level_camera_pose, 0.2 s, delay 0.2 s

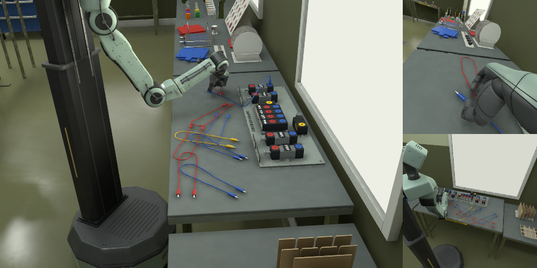R 29 881 1954, -29 95 14, 45 0 89, 13, tips 22 34 129, 23 79 131, 8 52 90, -13 49 80. Base. Camera 906, -2 51 86, 100 4 0
R507720738471595514545500589013t500500500i500500500m500500500r500500500 B500500500

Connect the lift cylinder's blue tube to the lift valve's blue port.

R507721739472595515547500588013
